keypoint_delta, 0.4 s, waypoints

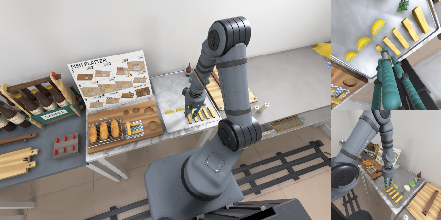R 148 752 460, 0 100 0, 96 0 28, 35. Base. Camera 802, 0 84 55, 100 0 0

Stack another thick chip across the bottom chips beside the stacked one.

R500529501501500500501500500 B500500500
